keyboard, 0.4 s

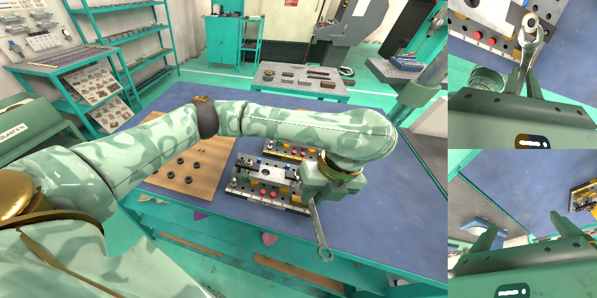R 497 264 130, 26 87 41, -84 -1 54, 110. L 219 380 199, 0 100 0, 99 0 -10, 18. Base. Camera 1324, 0 71 70, 100 0 0

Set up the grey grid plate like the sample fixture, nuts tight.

L> a4 r1 w5 e3 x18
